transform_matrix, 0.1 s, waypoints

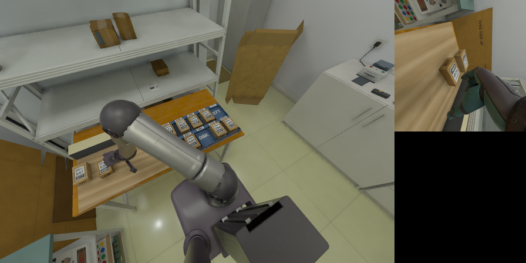R 510 407 864, 61 5 -79, -8 100 0, 63, tips 15 -6 125, 15 100 126, 7 43 74, -10 40 66, -21 39 60. Base. Camera 5 122 1619, 49 -27 -83, -47 -88 0
matrix: -0.785 -0.080 0.614 0.510 -0.066 0.997 0.046 0.407 -0.616 -0.004 -0.788 0.864; gripper: 0.063; thumb: 0.015 -0.006 0.125; index: 0.015 0.100 0.126; middle: 0.007 0.043 0.074; ring: -0.010 0.040 0.066; little: -0.021 0.039 0.060
base: 0.000 0.000 0.000

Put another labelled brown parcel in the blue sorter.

matrix: -0.786 -0.013 0.618 0.518 -0.011 1.000 0.007 0.452 -0.619 -0.001 -0.786 0.865; thumb: 0.016 -0.006 0.125
